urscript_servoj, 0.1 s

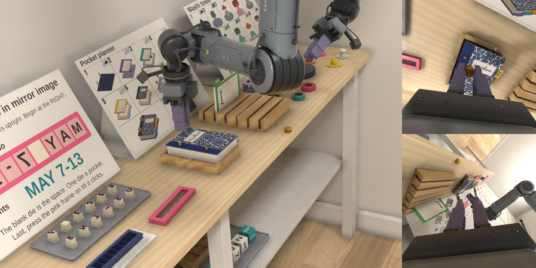R joints 8 80 -91 115 9 29 49, 144 -203 171, 18 90 -40, -77 39 50, 20. L joints -5 12 -30 104 71 -99 150, 345 204 106, 1 -1 -100, 17 -99 1, 20. Torso joints 690. Base. Camera -454 1442 770, 47 -77 -43, -87 -48 -9
servoj([0.1483, 1.3919, -1.5878, 2.0143, 0.1519, 0.4995, 0.8605]) # right
rq_move(201) # right
servoj([-0.0839, 0.2075, -0.5186, 1.8073, 1.2381, -1.7227, 2.6199]) # left
rq_move(202) # left
set_torso([0.690])
set_base([0.000, 0.000, 0.0000])

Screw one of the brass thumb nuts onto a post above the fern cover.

servoj([0.1481, 1.3893, -1.5881, 2.0107, 0.1520, 0.5005, 0.8603]) # right
servoj([-0.0815, 0.2041, -0.4904, 1.7929, 1.2312, -1.7170, 2.7361]) # left
rq_move(253) # left
set_torso([0.692])
set_base([0.000, 0.000, -0.0003])
